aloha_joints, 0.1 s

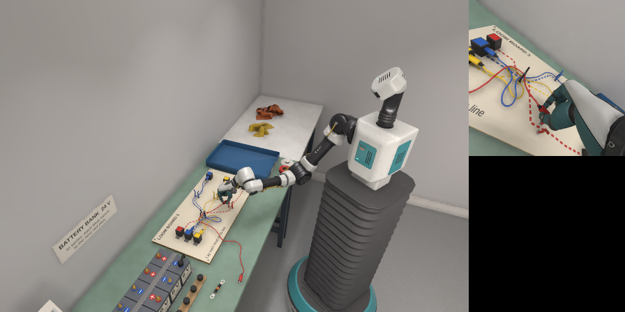R joints 23 15 79 -15 -78 55, 537 -420 82, 5 1 -100, 54 -84 2, 2, tips 16 35 124, 16 60 126, 6 45 63, -10 43 56, -22 42 51. Torso joints 446. Base. Camera 1113 568 1200, -44 -68 -58, -84 55 -1
[0.409, 0.255, 1.383, -0.270, -1.363, 0.960, 0.02, 0.016, 0.035, 0.124, 0.016, 0.060, 0.126, 0.006, 0.045, 0.063, -0.010, 0.043, 0.056, -0.022, 0.042, 0.051, 0.446, 0.000, 0.000, 0.000]

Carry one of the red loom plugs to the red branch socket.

[0.322, 0.287, 1.534, -0.225, -1.443, 0.960, 0.00, 0.017, 0.051, 0.119, 0.019, 0.044, 0.120, 0.006, 0.045, 0.063, -0.011, 0.043, 0.056, -0.021, 0.041, 0.052, 0.446, 0.000, 0.000, 0.000]
